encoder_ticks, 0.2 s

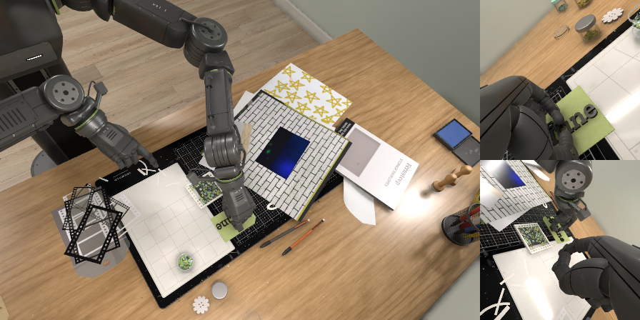R joints 91 7 -99 113 -136 76 -93, 425 131 106, 9 5 -100, 88 46 10, 0, tips 28 66 79, 24 92 102, 5 34 54, -8 32 49, -19 32 46. L joints 63 46 -72 78 54 -49 37, 648 264 5, 2 -8 -100, -100 4 -2, 5, tips 16 -25 91, 16 -48 92, 5 -37 53, -8 -36 47, -18 -35 43. Torso joints 606. Camera 815 87 734, -36 35 -87, 57 81 9
3085,2126,924,3332,503,2914,994,0,28,66,79,24,92,102,5,34,54,-8,32,49,-19,32,46,2764,2576,1228,2939,2665,1491,2469,5,16,-25,91,16,-48,92,5,-37,53,-8,-36,47,-18,-35,43,606

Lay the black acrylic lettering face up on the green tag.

3085,2126,924,3332,503,2914,994,0,28,66,79,24,92,102,5,34,55,-9,32,49,-18,32,46,2765,2576,1228,2940,2665,1490,2470,2,16,-26,90,16,-48,92,5,-37,53,-8,-36,47,-18,-35,43,606
